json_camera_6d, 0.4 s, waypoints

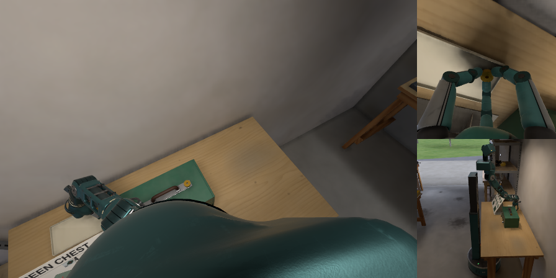R -476 307 820, 0 54 84, 93 -32 20, 20, tips 0 -18 152, 17 10 152, -15 9 153. Base. Head -26 57. Camera 876, 0 -54 -84
{"arm": {"position": [-0.476, 0.307, 0.820], "rotation": [-0.374, -0.782, 0.499, 0.927, -0.315, 0.202], "gripper": 0.020, "thumb": [0.000, -0.018, 0.152], "index": [0.017, 0.010, 0.152], "middle": [-0.015, 0.009, 0.153]}, "base": [0.000, 0.000, 0.000], "head": [-0.447, 1.001]}

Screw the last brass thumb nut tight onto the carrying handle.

{"arm": {"position": [-0.475, 0.290, 0.795], "rotation": [-0.481, -0.767, 0.425, 0.876, -0.409, 0.255], "gripper": 0.004, "thumb": [0.000, -0.001, 0.144], "index": [-0.003, -0.002, 0.140], "middle": [0.006, -0.004, 0.139]}, "base": [0.000, 0.000, 0.000], "head": [-0.447, 1.001]}
